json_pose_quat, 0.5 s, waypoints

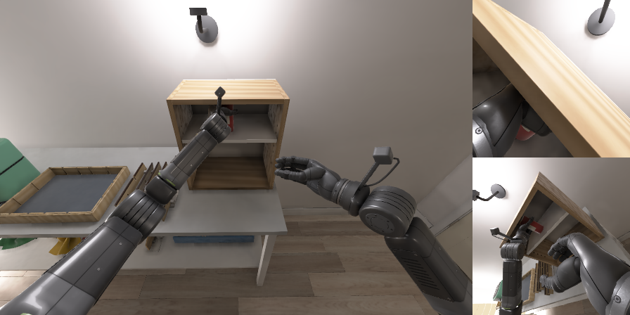R 418 -117 341, 23 97 -6, 94 -24 -25, 44, tips 15 17 124, 20 76 125, 4 76 125, -13 77 122, -27 79 110. L 759 25 357, 77 -59 -23, -61 -79 0, 28, tips 15 -18 123, 21 -63 125, 4 -60 125, -13 -68 121, -27 -75 109. Base. Head 0 38. Camera 80 -2 641, 78 0 -62, 0 -100 0
{"right": {"position": [0.418, -0.117, 0.341], "rotation": [0.487, -0.625, -0.376, -0.480], "gripper": 0.044, "thumb": [0.015, 0.017, 0.124], "index": [0.020, 0.076, 0.125], "middle": [0.004, 0.076, 0.125], "ring": [-0.013, 0.077, 0.122], "little": [-0.027, 0.079, 0.110]}, "left": {"position": [0.759, 0.025, 0.357], "rotation": [0.199, 0.742, -0.252, 0.589], "gripper": 0.028, "thumb": [0.015, -0.018, 0.123], "index": [0.021, -0.063, 0.125], "middle": [0.004, -0.060, 0.125], "ring": [-0.013, -0.068, 0.121], "little": [-0.027, -0.075, 0.109]}, "base": [0.000, 0.000, 0.000], "head": [0.000, 0.664]}

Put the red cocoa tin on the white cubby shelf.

{"right": {"rotation": [0.487, -0.625, -0.377, -0.480], "thumb": [0.015, 0.018, 0.124], "index": [0.021, 0.077, 0.126], "ring": [-0.012, 0.077, 0.122]}, "left": {"position": [0.759, 0.025, 0.355], "rotation": [0.198, 0.742, -0.253, 0.589], "gripper": 0.013, "thumb": [0.016, -0.032, 0.121], "index": [0.021, -0.053, 0.123], "middle": [0.004, -0.056, 0.123], "ring": [-0.012, -0.065, 0.120], "little": [-0.028, -0.074, 0.109]}}
